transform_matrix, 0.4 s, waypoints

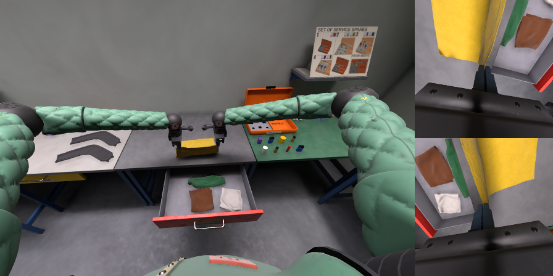R 735 -126 939, 6 0 -100, 100 1 6, 1. L 732 115 940, 6 0 -100, -100 0 -6, 2. Base. Head -5 44. Camera 148 -8 1578, 71 -6 -70, -9 -100 0
right matrix: -0.005 0.998 0.059 0.735 1.000 0.005 -0.003 -0.126 -0.003 0.059 -0.998 0.939; gripper: 0.001
left matrix: 0.005 -0.998 0.061 0.732 -1.000 -0.005 -0.001 0.115 0.001 -0.061 -0.998 0.940; gripper: 0.002
base: 0.000 0.000 0.000
head: -0.087 0.767

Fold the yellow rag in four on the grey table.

right matrix: -0.037 0.999 -0.016 0.769 0.999 0.036 -0.003 -0.124 -0.002 -0.016 -1.000 0.938; gripper: 0.000
left matrix: 0.036 -0.999 -0.013 0.757 -0.999 -0.036 -0.003 0.117 0.003 0.013 -1.000 0.939; gripper: 0.000
head: -0.090 0.769
